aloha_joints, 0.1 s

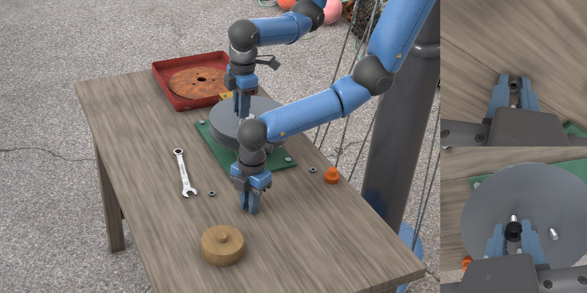R joints -30 7 99 0 -107 28, 424 -18 166, 0 0 -100, 3 -100 0, 23. L joints -4 11 66 0 -78 30, 489 190 14, 0 0 -100, 44 -90 0, 16. Torso joints 805. Base. Camera 980 1178 994, -31 -75 -58, -93 38 1
[-0.062, 0.198, 1.158, 0.003, -1.357, 0.518, 0.17, -0.520, 0.125, 1.734, 0.001, -1.862, 0.491, 0.24, 0.805, 0.000, 0.000, 0.000]

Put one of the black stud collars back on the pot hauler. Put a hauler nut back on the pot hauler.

[-0.062, 0.198, 1.158, 0.003, -1.357, 0.518, 0.00, -0.521, 0.118, 1.695, 0.000, -1.813, 0.492, 0.00, 0.805, 0.000, 0.000, 0.000]
